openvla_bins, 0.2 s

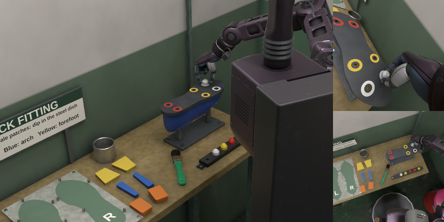R 131 -103 1745, 5 86 51, -94 -13 32, 9, tips 12 23 104, 13 53 106, 6 37 58, -8 34 52, -17 33 47. Base. Camera 959, -5 -86 -50

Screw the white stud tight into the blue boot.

128 128 128 130 169 152 0 128 128 128 128 128 128 128 128 128 128 128 128 128 128 127 128 128 128
